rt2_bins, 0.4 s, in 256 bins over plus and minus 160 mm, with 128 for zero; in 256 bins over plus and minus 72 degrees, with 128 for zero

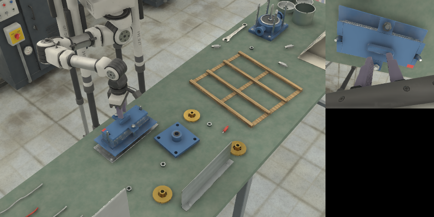R 632 -194 143, 1 0 -100, 69 -72 1, 28. Base. Camera 1686 -618 1280, -61 36 -71, 52 85 -2

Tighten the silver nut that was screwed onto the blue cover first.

0 114 124 128 128 129 203 191 128 128 128
